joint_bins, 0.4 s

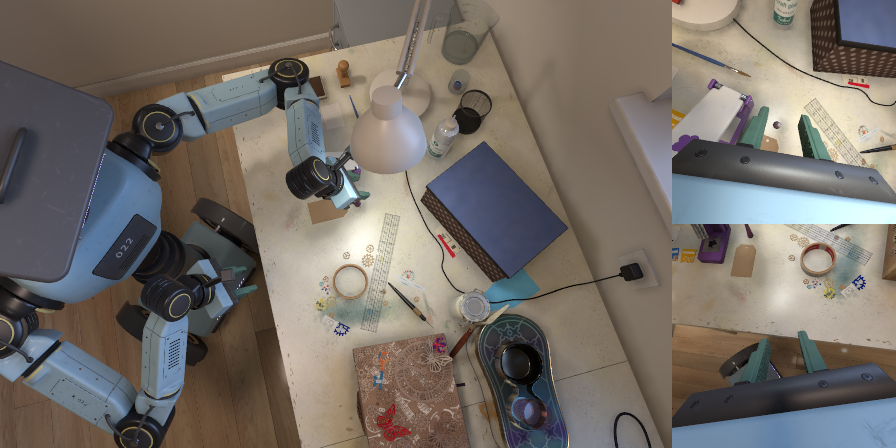R joints 64 11 -60 128 -123 99 34, 327 72 131, 29 49 -82, 89 -45 5, 39. L joints 58 63 -47 123 -133 115 97, 435 400 116, 35 46 -81, 84 -54 6, 42. Torso joints 124. Camera 573 52 1099, -14 23 -96, 86 51 0

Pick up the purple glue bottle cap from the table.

126 125 128 133 128 130 141 91 146 123 98 111 146 129 153 98 127
